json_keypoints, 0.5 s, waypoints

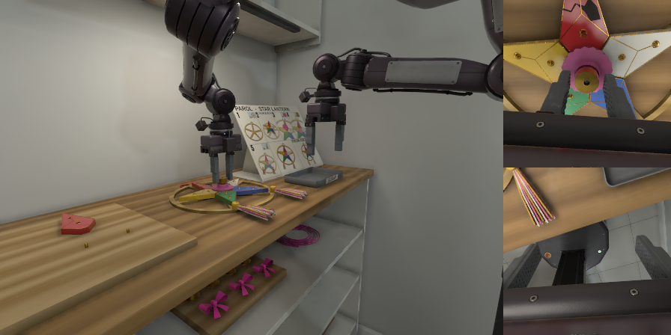R 351 -135 994, 0 0 -100, 0 -100 0, 110. L 533 87 915, 1 0 -100, 13 -99 0, 38. Base. Camera -99 456 1085, 79 -59 -19, -60 -80 -1
{"right": {"points": [351.2, -135.1, 1113.8, 350.9, -70.1, 993.8, 350.9, -200.1, 993.8]}, "left": {"points": [532.2, 86.2, 1034.6, 536.5, 57.9, 914.5, 529.2, 115.3, 914.6]}, "base": [0.0, 0.0, 0.000]}

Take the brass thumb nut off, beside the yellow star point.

{"right": {"points": [350.9, -135.2, 1113.8, 350.7, -70.2, 993.8, 350.7, -200.2, 993.9]}, "left": {"points": [532.8, 86.6, 1035.2, 508.9, 70.5, 915.2, 556.4, 103.5, 915.3]}}
